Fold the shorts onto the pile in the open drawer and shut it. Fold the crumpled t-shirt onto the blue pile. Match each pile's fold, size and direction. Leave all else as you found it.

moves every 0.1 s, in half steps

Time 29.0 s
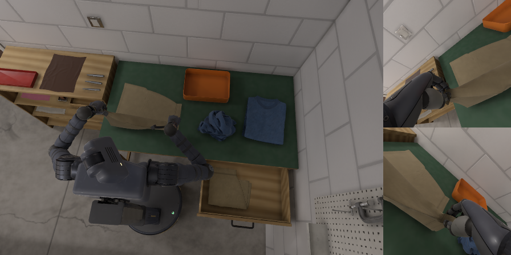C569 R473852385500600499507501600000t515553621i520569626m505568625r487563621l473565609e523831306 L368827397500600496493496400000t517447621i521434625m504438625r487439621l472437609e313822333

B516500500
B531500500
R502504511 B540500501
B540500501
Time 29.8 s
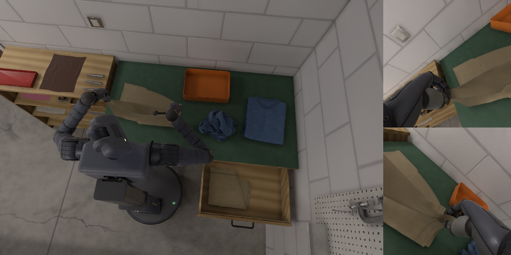C569 R474853406500600499507501600000t515553621i520569626m505568625r487563621l473565609e525831326 L370828418500600495493495400000t517447621i522434625m504438625r487439621l472437609e315822353

L499494491
hold
hold
hold
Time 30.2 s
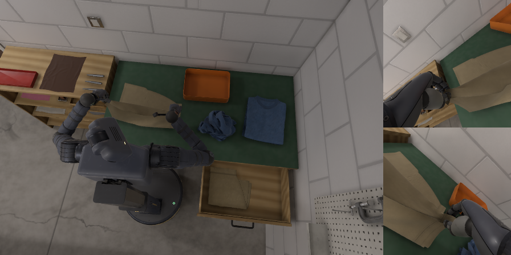C569 R474852405500600499507501600000t515553621i520569626m505568625r487563621l473565609e525831325 L370828417500600496493496400000t517447621i522434625m504438625r487439621l472437609e315822353

hold
hold
hold
hold
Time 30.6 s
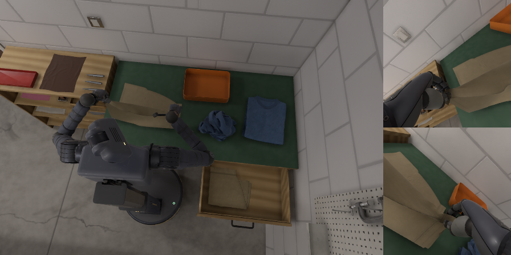C569 R474852405500600500507500600000t515553621i520569626m505568625r487563621l473565609e525831325 L370827416500600496493496400000t517447621i522434625m504438625r487439621l472437609e315822353

hold
hold
hold
hold
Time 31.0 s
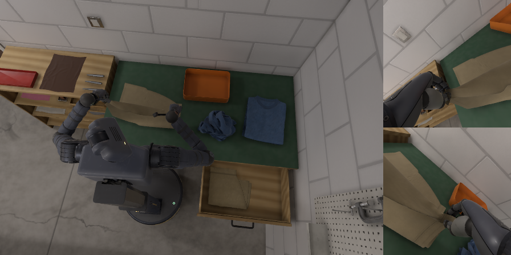C569 R474852405500600499507501600000t515553621i520569626m505568625r487563621l473565609e525831325 L370827416500600496493496400000t517447621i522434625m504438625r487439621l472437609e315822353

hold
hold
hold
hold
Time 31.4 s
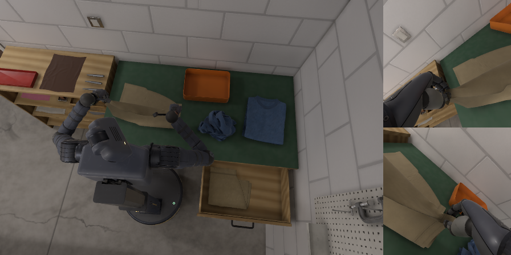C569 R474852405500600499507501600000t515553621i520569626m505568625r487563621l473565609e525831325 L370827417500600496493496400000t517447621i522434625m504438625r487439621l472437609e315822353

hold
hold
hold
hold
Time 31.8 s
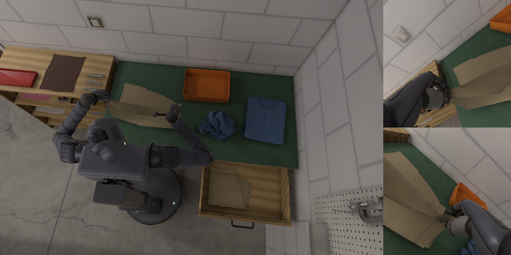C569 R474852405500600499507501600000t515553621i520569626m505568625r487563621l473565609e525831325 L370827417500600496493496400000t517447621i522434625m504438625r487439621l472437609e315822353

hold
hold
hold
hold
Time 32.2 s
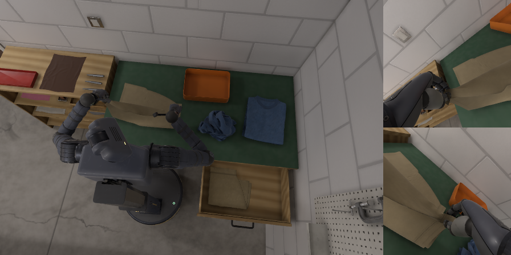C569 R474852405500600499507501600000t515553621i520569626m505568625r487563621l473565609e525831325 L370827417500600496493496400000t517447621i522434625m504438625r487439621l472437609e315822353

hold
hold
hold
hold
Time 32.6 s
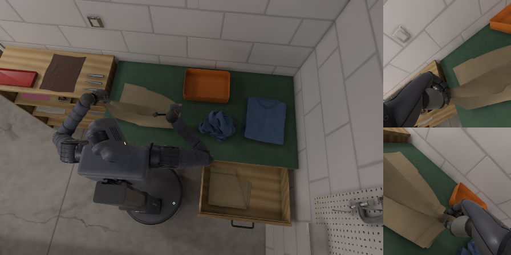C569 R474852405500600499507501600000t515553621i520569626m505568625r487563621l473565609e525831325 L370827417500600496493496400000t517447621i522434625m504438625r487439621l472437609e315822353

hold
hold
R501502502 L502502508
R501504506498500501500 L503504517
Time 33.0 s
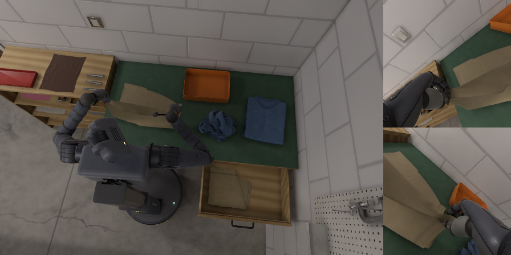C569 R474852405500600499507501600000t515553621i520569626m505568625r487563621l473565609e525831325 L370828418500600496493496400000t517447621i522434625m504438625r487439621l472437609e315822353

R503506512496502500500 L507508526497502499500
R505506516496502500500 L509512534
R505510516496502500500 L509516541496502500500
R504512519494502501500 L509518546
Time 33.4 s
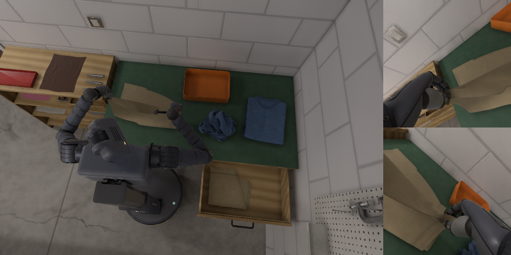C569 R475854408500600495509505600000t515553621i520569626m505568625r487563621l473565609e524831328 L372831426500600493492493401000t517447621i522434625m504438625r487439621l472437609e318822358

R504514519494502501500 L512520547498502501500
R504514519496502500500 L512524547497504499500
R504516519495502499500 L509526546496502500500
R506516517493502500500 L510528543496502500500
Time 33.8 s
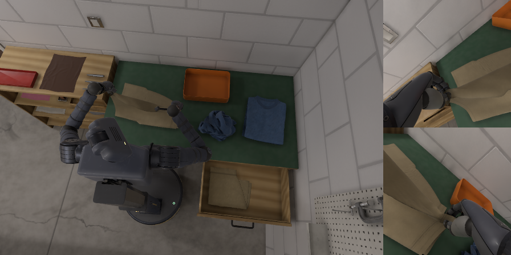C569 R476857412499600491510509599000t515553621i520568626m505568624r487563621l473565609e522831331 L374836435499599490490490401000t517447621i522434625m504438625r487439621l472437609e323822363

R505518516492502502500 L509528541496502500500
R505518516492502502500 L508532540496502500500
R503518517493502500500 L509534539496502500500
R502520515491502501500 L508536537494502501500
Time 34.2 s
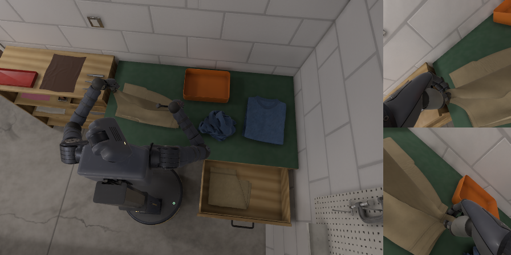C569 R477862416498599485511515598000t515553621i520568626m505568624r487563621l473565609e520832335 L376843444498599486488486402000t517447621i522434625m504438625r487439621l472437609e328822367

R504520514491502501500 L507536535494502501500
R505520516494502501500 L507538535496500500500
R504520514494502501500 L506540534496500500500
R503520512491502501500 L507542531494502501500
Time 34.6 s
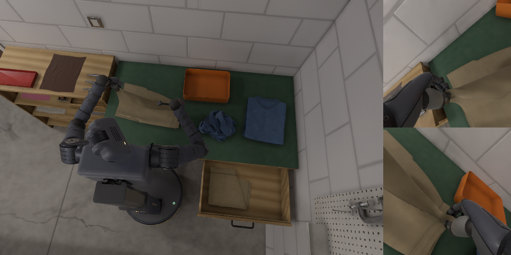C569 R477867419497598478513522597000t515553621i520568626m505568624r487563621l473565609e518832338 L377853452497598480487480403000t517447621i521434625m504438625r487439621l472437609e334821372

R503522512491502501500 L506542529494502501500
R503524512491502501500 L508544528496502500500
R504522511491502501500 L507544526496502500500
R504522511491502501500 L507544526494502501500
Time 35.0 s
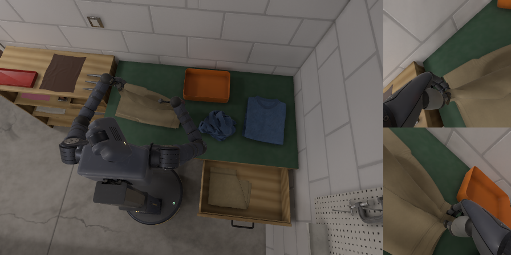C569 R478872421496596471514529595000t515553621i520568625m505568624r487563621l473565609e515832342 L379863458496597475486475404000t517447621i521434625m504438625r487439621l472437609e340820376

R503524510489502502500 L506546525494500501500
R502524511489502502500 L504546523494500501500
R502524511489500502500 L505548520494502501500
R503524510489500502500 L505548520494502501500
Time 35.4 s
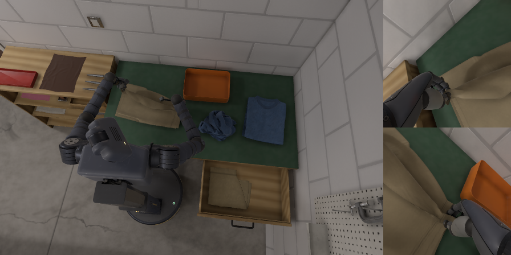C569 R478877423495593463514537592000t515553621i520568625m505568624r487563621l473565609e512832346 L380873463495595470485469406000t517447621i521434625m504438625r487439621l472437609e347818380

R502522508492502502500 L503544517494500501500
R501520506494502501500 L503536512496500500500
R500516504496500500500 L502528508
R499508503496500500500 L501520506498500501500
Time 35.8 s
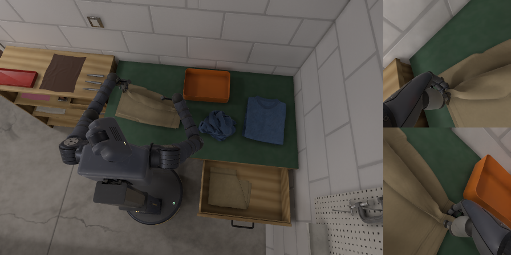C569 R479881425493591459514542590000t515553621i520568625m505568624r487563621l473565609e510831348 L380881466495594467485466407000t517447621i521434625m504438625r487439621l472437609e354815384

hold
R500502500 L500502500
hold
hold
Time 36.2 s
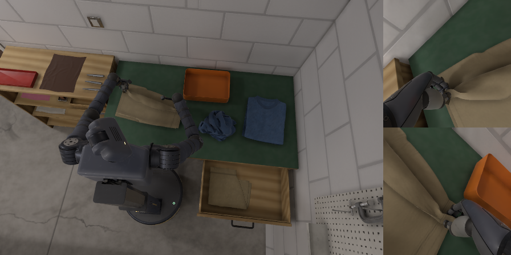C569 R479882425493591458514542589000t515553621i520568625m505568624r487563621l473565609e509831349 L380881466494594466485466407000t517447621i521434625m504438625r487439621l472437609e356814385

Rt506531478m500491497 Lt504469479i499523492
Rt504518488i500482494m500494498r500503501l500503500 Lt502483488i499516494m500505497r500497500l500496500
Rt501490500i501495498m499501500r500508501l500508500 Lt499511501i499503499m500495500r500491501l500490500
Rt500469503i501505500m499506501r500511500l500511500 Lt498531503i499493500m500489500r500489500l500487500
Rt500466503i500508500m499508501r500510500 Lt498535504i499491501m500487501r500489500l500489500
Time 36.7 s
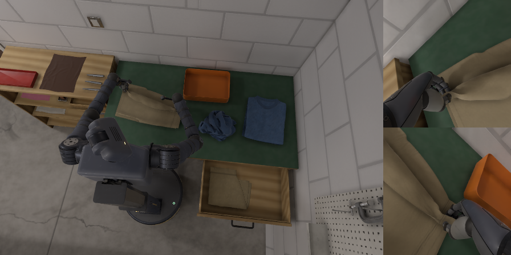C569 R479882425493591458514542589009t516543622i521566624m504569624r487570622l472572609e509831349 L380882466494594466485466407007t516456622i521434624m504433624r487431622l472429609e356814385

Rt499470502i500510501r500505500 Lt499530502i500490501l500494500
Rt499488500i500504500m500502500r500502500 Lt499512500i500496500m500497500
Rt500498500 Lt500502500
Rt500503500i500499500 Lm500501500
hold
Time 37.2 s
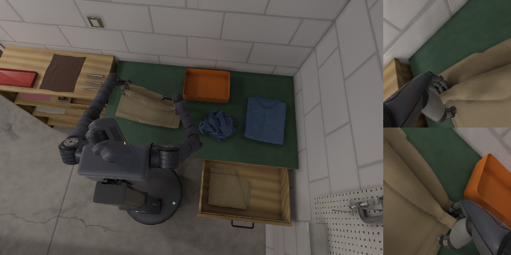C569 R479882425493591458514542589041t515518624i521575625m504574625r487575622l472576609e509831349 L380882466494594466485466407041t515482624i521425625m504425625r487425622l472423609e356814385

Lt500499500
R500500500502500499500 L501500502502500499500
R499500503506500499500 L502500503504500500500
R500500504509500499500 L500500504508500498500
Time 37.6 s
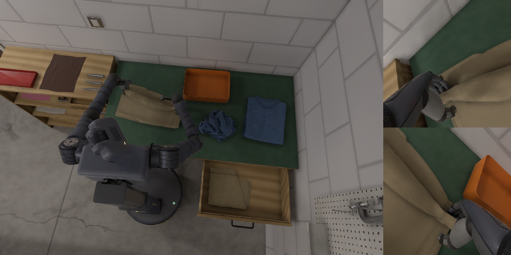C569 R479882425494592461515540591040t515519624i521574625m504574625r487575622l472576609e510831348 L381882467495595468485468406041t515481624i521425625m504426625r487425622l472423609e355815384

R499500505511500498500 L500500507511500498500
R498500508515500498500 L501500509511500498500
R499500510517500497500 L502502511512500497500
R500500512517500497500 L503500512513500499500
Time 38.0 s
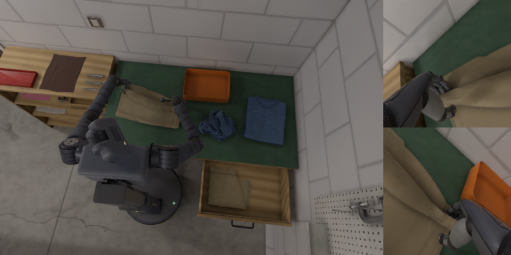C569 R478882428495596472515529595040t515519624i521574625m504574625r487575622l472576609e510832345 L381882469496597477485477404041t515481624i521425625m504426625r487425622l472423609e354817382

R498500513517500497500 L503500512513500499500
R498502513517500497500 L504500514514500496500
R497500514517500497500 L504502514514500496500
R496498516517500497500 L506500517515500498500
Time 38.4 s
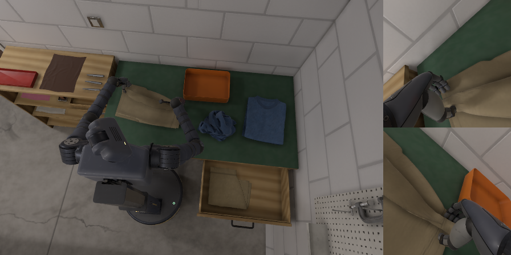C569 R478882431498599484516516597040t515519624i521574625m504574625r487575622l472576609e511834343 L382882473498599487484487402041t515481624i521425625m504426625r487425622l472423609e353819381

R496500516517500497500 L507498519515500498500
R497500518515500498500 L508498521515500498500
R495498519515500498500 L508500521513500499500
R495498519515500498500 L511500522512500497500
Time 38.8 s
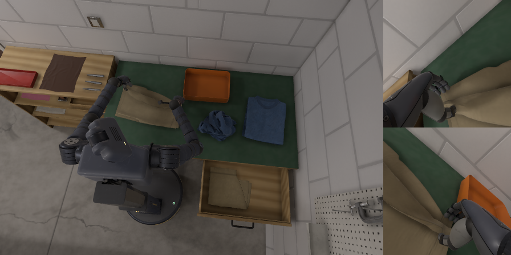C569 R477882436499600494516506599040t515519624i521574625m504574625r487575622l472576609e510835342 L383882477499600497484497401041t515481624i521425625m504426625r487425622l472423609e354819380

R494500517513500499500 L509500523512500497500
R494500517513500499500 L508498521512500497500
R492500519515500498500 L510498520512500497500
R492500519514500496500 L509498523513500499500
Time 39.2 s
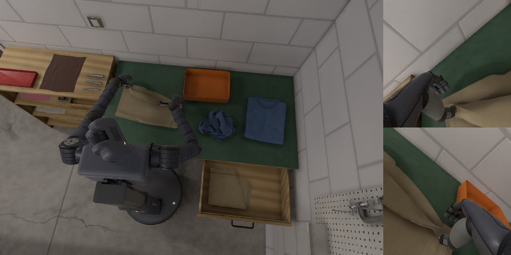C569 R476882441501600507516493599040t515519624i521574625m504574625r487575622l472576609e508836341 L386882483502600507484508402041t515481624i521425625m504426625r487425622l472423609e356819381

R495500519514500496500 L509500523513500499500
R495498519515500498500 L506500522513500499500
R494498517515500498500 L508498521512500497500
R495494515513500499500 L507494519512500497500
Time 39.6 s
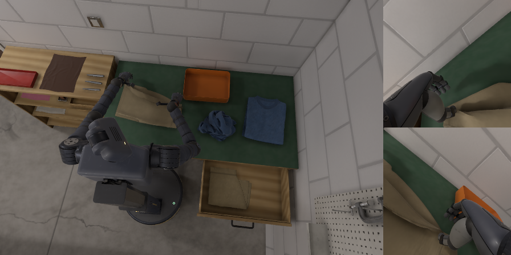C569 R475882445503599516516484597040t515519624i521574625m504574625r487575622l472576609e506837340 L388882488503599516484516403041t515481624i521425625m504426625r487425622l472423609e359817383

R495488515512500500500 L504490519512500497500
R497482514511500498500 L504486519511500498500
R496480512510500497500e502498503 L505482516509500499500
R496478509509500499500 L506482513509500499500
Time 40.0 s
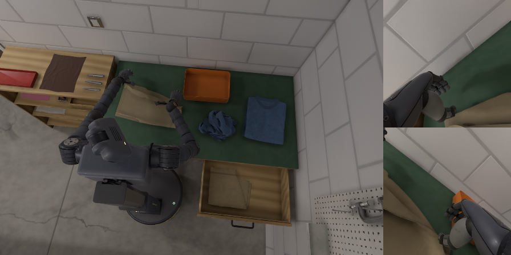C569 R474878448504597524515476596040t515519624i521574625m504574625r487575622l473576609e505837341 L389879492504597524484524404041t515481624i521425625m504426625r487425622l472423609e361816384

R498478508509500499500 L503482512509500499500
R498480508506500499500 L502482511506500499500
R497482507506500499500 L502484508506500499500
R499484505 L501488506
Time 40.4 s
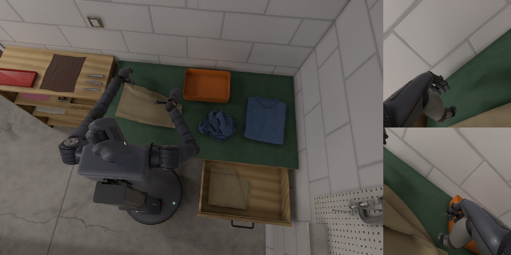C569 R473873450505595530515470594040t515519624i521574625m504574625r487575622l473576609e505837341 L389874495505595530484530406041t515481624i521425625m504426625r487425622l472423609e361816384

R498492501502500499500 L499492503502500499500
R500496500 L499494503502500499500
L500500500
hold
R500500500
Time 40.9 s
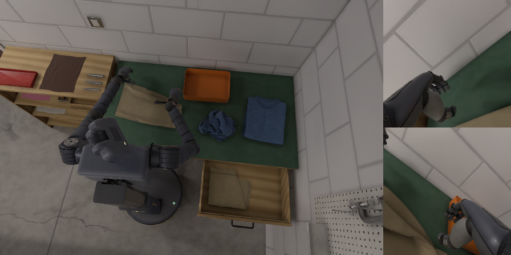C569 R473872450505595530515469594040t515519624i521574625m504574625r487575622l473576609e505837341 L389874495505595531485531406041t515481624i521425625m504426625r487425622l472423609e360816384

Rt500503500i500496500m500496500r500496500l500496500 L501500497t500496500i500503500m500504500r500504500l500504500
R502498496498500501500t500507500i500493500m500493500r500494500l500495500 L504498491498500501500t500490500i500510500m500510500r500510500l500510500
R505496492497498502500t501511499i500495500m500498500l500495500 L508496481494502501500t501489499i500505500m500502500r500505500l500505500
R506494487494498501500t500501500i500498500m500498500 L512492469492504502500t500499500i500501500m500502500r500502500
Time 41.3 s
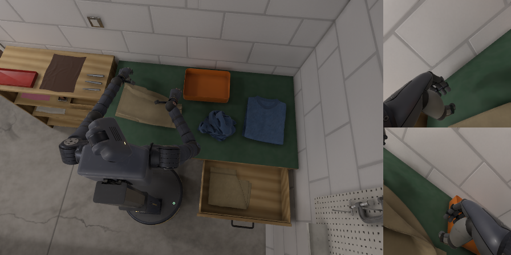C569 R474872450504596529515471594029t515525624i521569625m504569625r487570622l472572609e506837341 L390873493505596528484529406026t515473624i521432625m504432625r487432622l472430609e359818382

R508492481491498501500t500502500i500496500m500496500r500495500l500495500 L514490457489506504500t500497500i500504500m500503500r500503500l500503500
R508494474489498502500t499501501 L518492445484508505500t500490497i500507498m500505499e469518479
R510494470489498502500i500496500m500495500 L521494441483508503500t503472490i499516495m500508497
R508496467487496501500i500499500m501500500 L521496438481510504500t500499500i500501500m500501500
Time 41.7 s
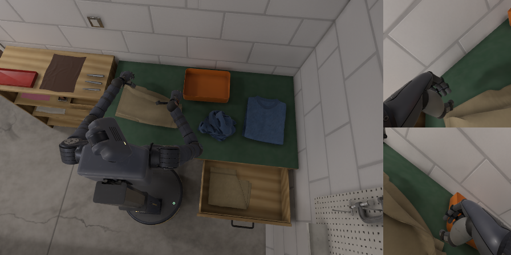C569 R475871444503597522514478597023t515528624i521565625m504565625r487565622l472567609e510836339 L394872482503598518478519404010t516462621i521439623m504436624r487435622l472433609e353823377

R509498464485496502500t501516495i500491497m500495498 L518496438481510504500t501492498i500504500m500503500
R510498462487496501500t500501500i501500500m500500501 L516498437481510504500t498515505i500493503m500498502
R508498458487498501500t501510497i500495499m500497499 L514498438481508504500t499510503
R504500456488498503500t500493502i500504502m500502501 L513500436483508503500
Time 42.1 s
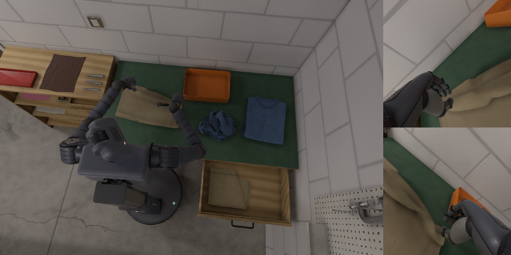C569 R477870435502599512511488599013t515534623i521562624m504564625r487565622l472567609e515834336 L398871467501600505471505404014t515466623i521437625m504436625r487435622l472433609e349826373

R505504455488496503500m500501500 L510504436488508503500
R504512449487496501500 L506512433492506502500
R503518447488498500500e523496472 L505516434494504501500
R503528447487498501500i500501500 L503526440494504501500
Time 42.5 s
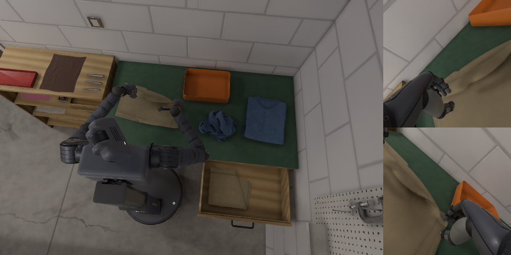C569 R478873424500600503509497600019t515530624i521564626m504564625r487565622l472567609e519834330 L399873452499600498467498406020t515471624i521435625m504436625r487435622l472433609e344830366

R503536454487496501500 L507532449496504500500
R501542478491498501500 L508540474497504502500
R501544502494500501500 L509542499
R501536513 L508534514
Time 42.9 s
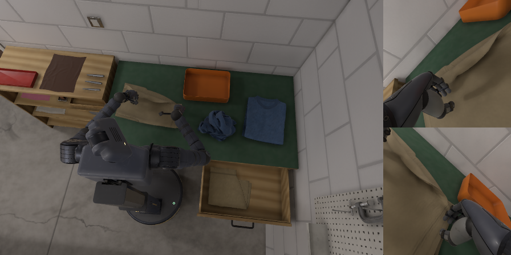C569 R478882418499600495508505600020t515530624i521564626m504564625r487565622l472567609e520834327 L401882446498600495464495407020t515471624i521435625m504436625r487435622l472433609e344833362

R500522516 L506522517
R500510516 L507510519
R501502518 L510502524
R501500521 L512500528
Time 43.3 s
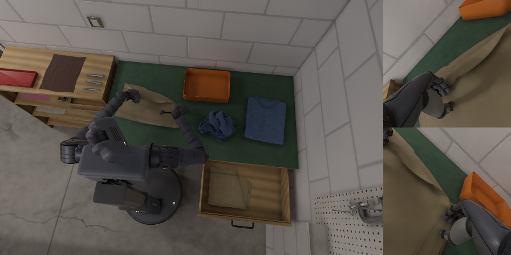C569 R479885422499600495507505600020t515530624i521564625m504564625r487565622l472567609e518835330 L403885450498600495464495407020t515471624i521435625m504436625r487435622l472433609e348832365

R502500522 L513502529
R502500522 L511500531
R502500522 L510498529
R502500520502500499500 L510500529
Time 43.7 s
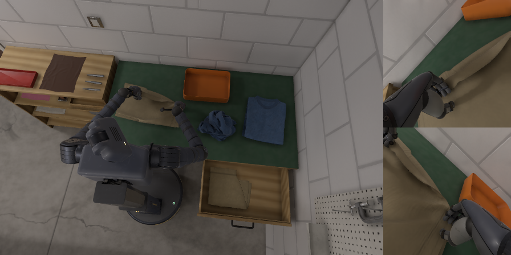C569 R479885427499600495507505600020t515530624i521564625m504564625r487565622l472567609e516834333 L405885457498600495464495407020t515471624i521435625m504436625r487435622l472433609e353829370

R501500518 L512500528
R501500521 L512500528
R501500521m500500501 L512500528
R501500521 L510500529
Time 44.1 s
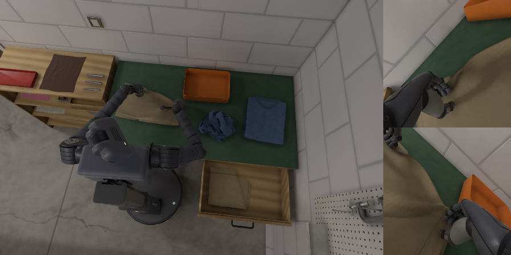C569 R479885431500600495507505600020t515529624i521564625m504564625r487565622l472567609e515834337 L408885463498600495464495407020t515471624i521435625m504436625r487435622l472433609e359826375

R501500521 L510500529
R501500518 L511498531
R501500518 L512500528
R502500520503500501500m500501500 L510502529
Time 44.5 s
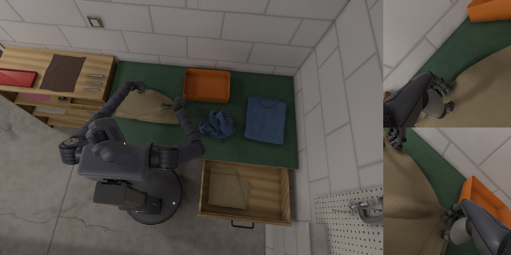C569 R479885435500600496507504600019t515529624i521564625m504564626r487565622l472567609e513834340 L410885469498600495464495407020t515471624i521435625m504436625r487435622l472433609e365821380

R500500519 L509500530
R500500519 L510500529i501500500
R500500519m500501500 L511502531m500498501
R501500518504500500500 L510502529502500499500i501498501
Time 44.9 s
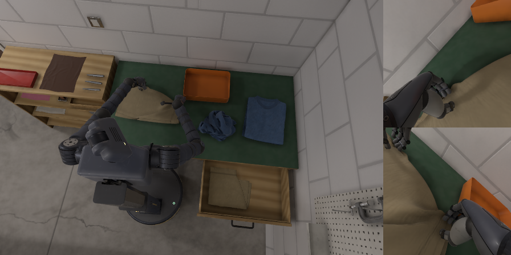C569 R479885439499600497507503600020t515529624i521564625m504564626r487565622l472567609e512833343 L412884476498600496464495407019t515471624i521437625m504437624r487435622l472433609e374812386

R500498516507500500500 L510502524503500498500
R500488512512500500500 L507490524508500498500
R496476509517500497500 L503480521511500496500e498484508
R494470506517500497500 L501478518511500496500i499501500m500501500e473506502
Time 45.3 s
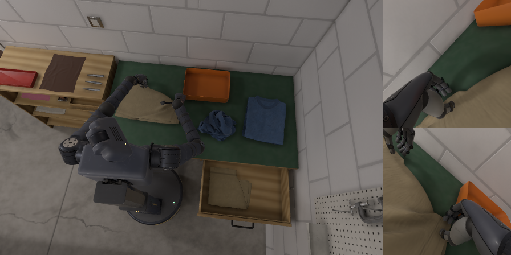C569 R480882442500600506507494600020t515529624i521564625m504565626r487564622l472567609e511834342 L414883482500600501464501407021t515471624i522435626m504435626r487435622l472433609e380804390

R494470506515500498500 L500480512510500497500e465516500
R496472505513500499500m500499500 L503480510507500496500
R498474504512500500500 L503478510508500498500
R500482500509500499500 L503486505506500499500
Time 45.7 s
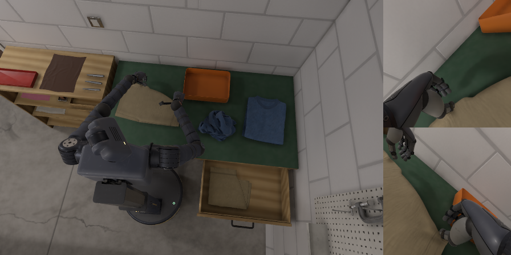C569 R478876444501599516507484598020t515529624i521564626m504564626r487565622l472567609e512834340 L415878485502600507464508407020t515471624i521436626m504436626r487435622l472433609e374806390

R500492500
hold
hold
R499494498498494501500t500497500i500503500m500504500r500503500l500503500 L501492495500504500500t500503500i500497500m500497500r500497500l500497500
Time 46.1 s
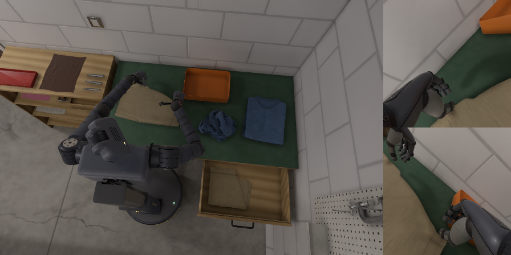C569 R478875444501598518507482598020t515529624i521564626m504564626r487565622l472567609e512834339 L415878485503600508464509407020t515471624i521436626m504436626r487435622l472433609e373807389

R500486496498490501500t500488500i500512500m500512500r500512500l500511500 L505482485500508500500t500511500i500488500m500488500r500489500l500489500
R501476495497484499500t500485500i500515500m500515500l500514500 L508470474498512501500t500514500i500485500m500485500r500485500l500487500
R500470493497478499500r500511500 L510462466497516499500l501489500
R500466493496474500500i500505500r500506500 L512456458497520499500r500494500
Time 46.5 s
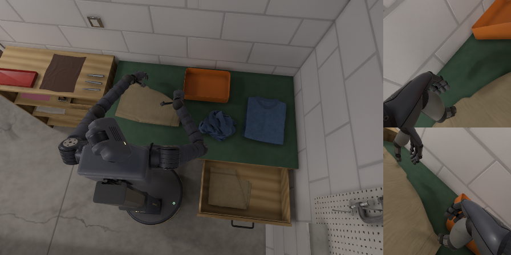C569 R478870443499599516495484599047t515516624i521578626m504578626r487576622l472580609e518831340 L417871480503600507456508410046t515483624i521422626m504422626r487422622l472421610e363811388

R500464493496470500500 L518454452498522501500l500497500
R502466492495468499500l500501500 L520456448498524501500t500501500
R502470492495468499500e539460514 L523462449496524500500
R500478493496470500500e534464514 L526474447496524500500
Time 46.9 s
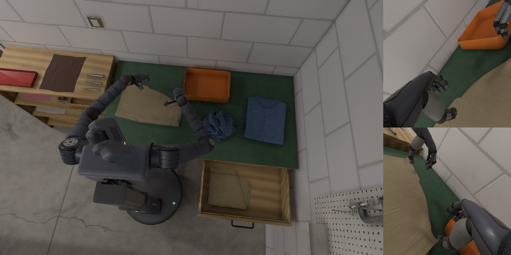C569 R478863441497599512472488595050t515514624i521579626m504579626r487580622l472582609e526823343 L421862469504600505441506419050t515485624i521421626m504421626r487420622l472418610e354813386

R501488495496470500500 L528484446497524499500
R501496495496470500500 L528492446498524501500
R501498495497468499500 L530496445498526501500
R501498495499468498500 L533502443498528501500e491502496
